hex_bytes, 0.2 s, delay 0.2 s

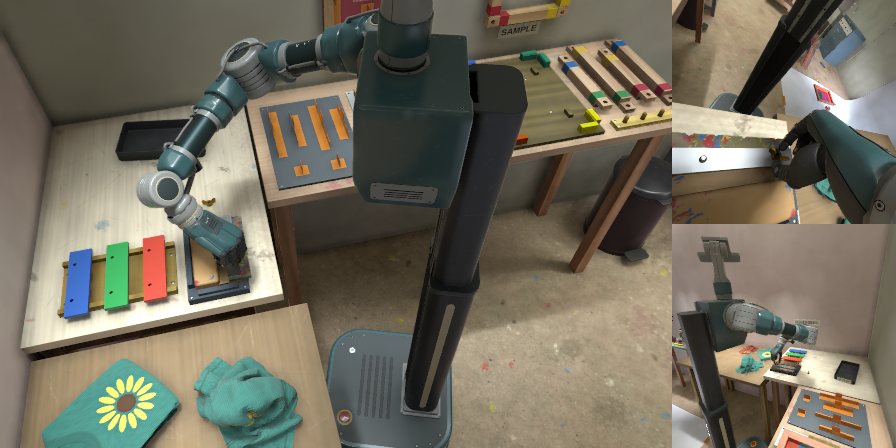R -241 934 684, -1 100 -1, 96 1 -27, 9, tips 15 30 125, 16 64 125, 6 43 74, -10 40 66, -21 39 59. Base. Camera 1005, -1 77 64, 100 1 0

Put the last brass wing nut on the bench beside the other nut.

7EF7F68017CA802817E80800800800800800800800800800800800800800800800800800800
